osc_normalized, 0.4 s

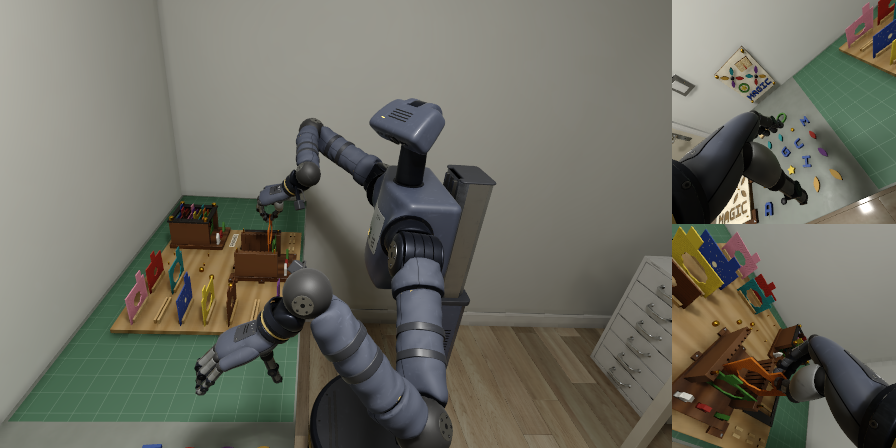R 432 -185 226, 8 -40 -91, 100 4 7, 0, tips 15 40 124, 24 53 125, 6 53 125, -10 43 55, -22 42 50. L 407 454 246, 0 0 -100, -100 0 0, 96, tips 15 12 123, 21 -106 124, 4 -106 125, -13 -107 122, -28 -104 102. Base. Camera 306 902 784, -7 -88 -46, -100 4 7

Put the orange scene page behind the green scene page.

[-0.001, -0.032, -0.153, 0.090, -0.003, -0.011, 1.00, 0.000, 0.000, 0.000, -0.006, -0.004, -0.007, 0.000, 0.000, 0.000, 0.000, 0.000, 0.000, 0.000, 0.000, 0.000, 0.000, 0.000, 0.000, 0.000, 0.000, 0.000, -1.00, 0.000, 0.000, 0.000, 0.000, 0.000, 0.000, 0.000, 0.000, 0.000, 0.000, 0.000, 0.000, 0.000, 0.000, 0.000, 0.000, 0.000, 0.000]
